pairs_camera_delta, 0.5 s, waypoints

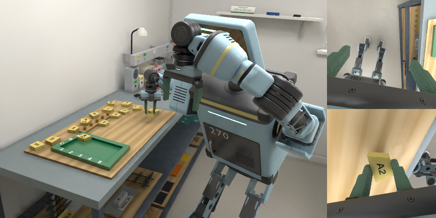R -78 14 1541, -6 93 36, 99 0 17, 36. L 53 -24 848, -6 93 36, -74 -29 61, 110. Base. Camera 1513, 6 -93 -37

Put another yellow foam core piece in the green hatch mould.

R: position x=-141 y=+35 z=-112 rotation rx=+1.4 ry=-24.6 rz=-10.0 grip=-1 | L: position x=+0 y=+0 z=+0 | base forward=+0 left=+0 turn_left=+0.0
